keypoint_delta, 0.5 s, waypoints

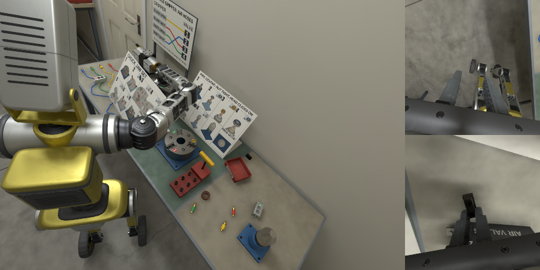R -77 784 932, 8 99 15, -89 0 45, 11. L -639 504 591, 0 100 0, 98 0 21, 37. Base. Camera 820, 17 75 63, 98 -21 0

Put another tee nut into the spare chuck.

R507399473483501511500501494 L500500499 B500500500
